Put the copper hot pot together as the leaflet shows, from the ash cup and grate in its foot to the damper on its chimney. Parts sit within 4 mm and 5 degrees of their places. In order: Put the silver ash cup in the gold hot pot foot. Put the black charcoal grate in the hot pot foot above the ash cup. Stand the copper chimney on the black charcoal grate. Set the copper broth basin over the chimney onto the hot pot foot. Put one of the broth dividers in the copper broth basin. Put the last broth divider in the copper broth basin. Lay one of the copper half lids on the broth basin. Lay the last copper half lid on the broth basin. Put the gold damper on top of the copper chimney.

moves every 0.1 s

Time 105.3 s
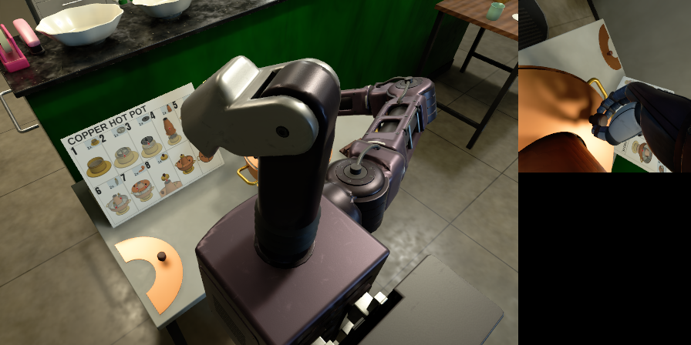C549 R506685432489590543420518442017t513525604i520556605m506554605r491536547l482535543e577612395

R499508498
hold
R500500499
hold
hold
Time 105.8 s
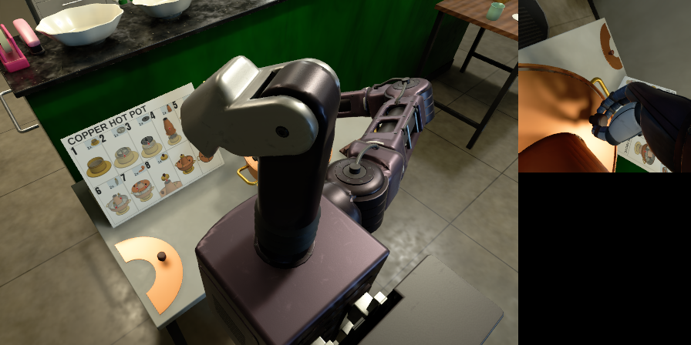C549 R505687432488589543420518442018t513525604i520556605m506555605r491536547l482535543e576613396

hold
R500500499t499508498i500496499m500496499
Rt500501500i500500501m500499500
Rt500498500i500502500m500502500
Rt500496500i499504500m500504500
Rt500494499i500506499m500507499r500500501l500500501
Rt500494500r500498505l500498504
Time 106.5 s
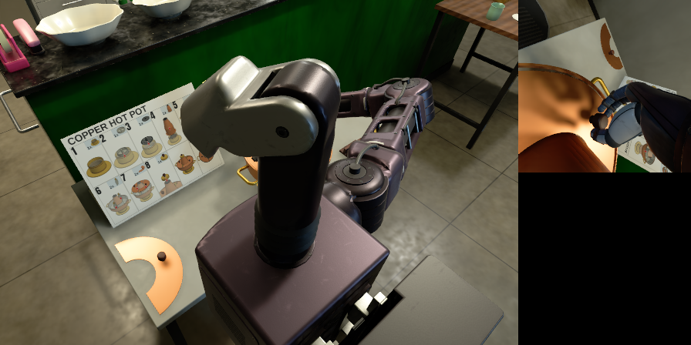C549 R506687432489589543420518442029t513520604i520561605m506560605r491536547l481535543e576613396

Ri500502500m500503500r500499504l500499503
Rr501498503l501498503
Rr500499504l501499504
Rl501500503
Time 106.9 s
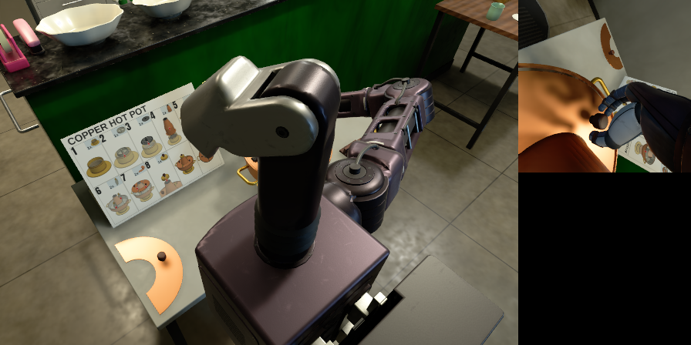C549 R506687432489589543420518442033t513517604i520562605m506562605r492533553l482532548e576613396

Rr500501503l500501502
Rr500500502l500500501
Rr500500501
R499498498
R498489498e501494500
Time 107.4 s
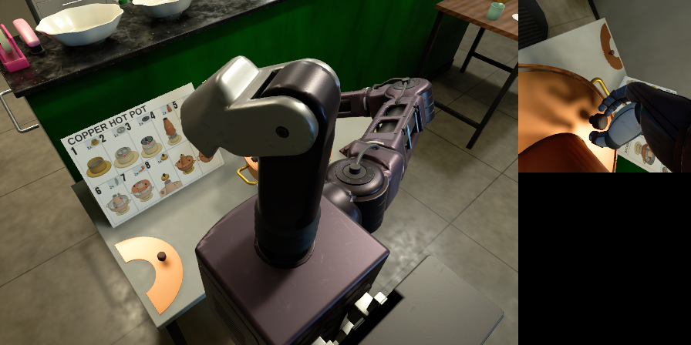C549 R505687431489590543420518442033t513516604i520562605m506562605r491534555l482533550e576613396

R496478496t500499500i500502500m500502500
R492470493500500501500
R487472488499499501500
R477487481497499502500t500499500
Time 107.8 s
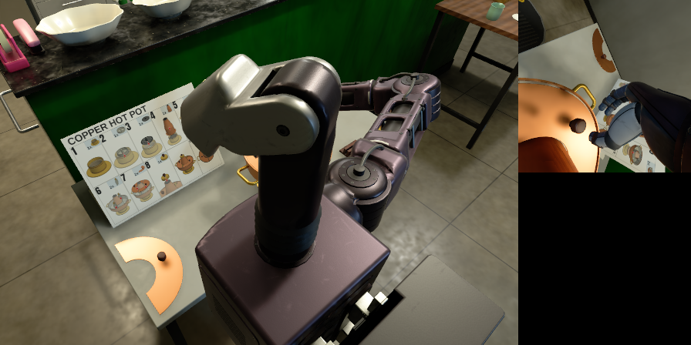C549 R502676428487590542421516441036t513516604i520564606m506564605r491534555l482533550e578609395

R467506474495498502500
R461520469494497503500
R459524467494497503500e471509515
R459524466493498503500e467509515
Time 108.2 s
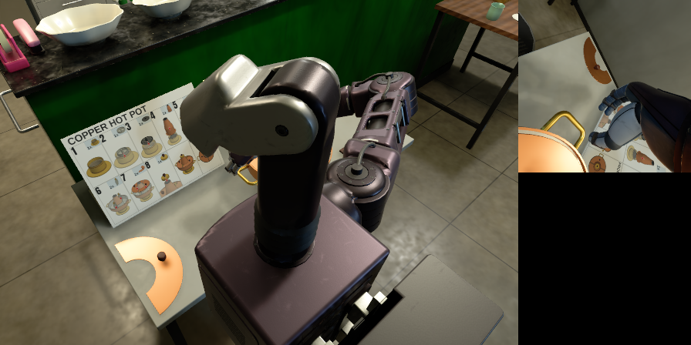C549 R486684416483592534422509438036t513515604i520564606m506564605r491534555l482533550e569612400

R460523466493498504500e466512513
R460524466494497504500e465514511
R460524466494497504500
R459524466494498504500
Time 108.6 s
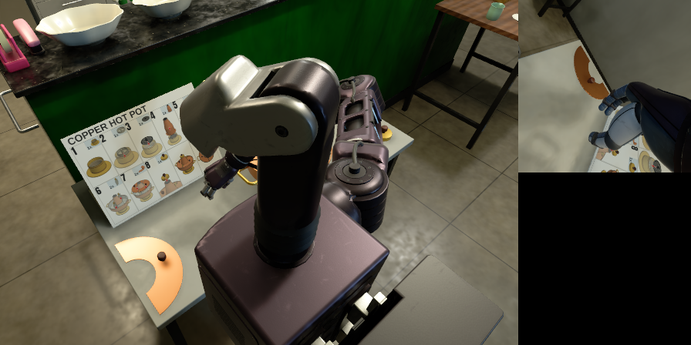C549 R469694402477594525424499435036t513515604i520564606m506564605r491534555l482533550e554617405

R459524466494498504500
R459524465494498504500
R460524466494498504500e460525497
R460524466494498503500e461527493
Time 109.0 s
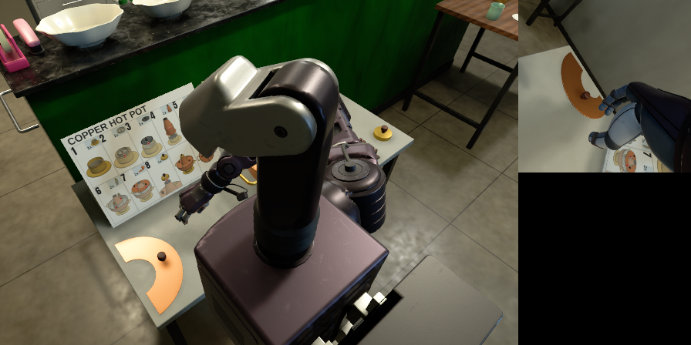C549 R452704389472595516426489433036t513515604i520564606m506564605r491534555l482533550e537627405

R460524466494498503500e463532488
R460524466494498504500e467537482
R462524468494498504500e471539478
R469519474495499503500e477532479
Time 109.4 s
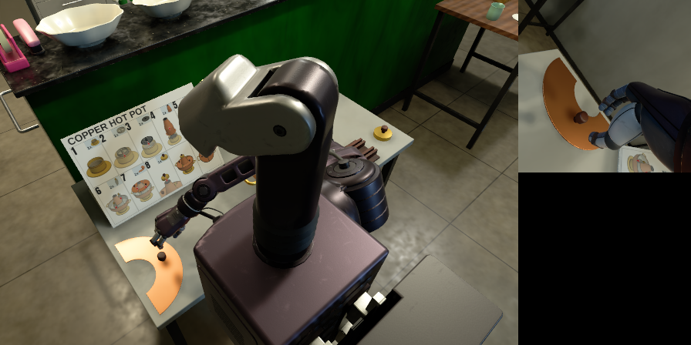C549 R436714375467594506429480433036t513515604i520564606m506564605r491534555l482533550e523641399

R478513481496499503500e484523484
R488506490e492512491
Re497505497
hold
